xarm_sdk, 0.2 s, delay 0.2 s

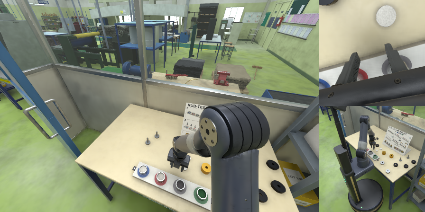R 362 213 59, -1 0 -100, -1 -100 0, 48. Base. Camera 21 186 753, 74 29 -61, 37 -93 0
arm.set_servo_cartesian([362.5, 212.6, 59.5, -180.0, 0.7, -0.5])
arm.set_gripper_position(374)
base.move(0.0, 0.0, 0.0)

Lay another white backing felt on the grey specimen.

arm.set_servo_cartesian([403.7, 172.9, 40.4, -180.2, 0.5, -0.5])
base.move(0.0, -0.1, 0.0)
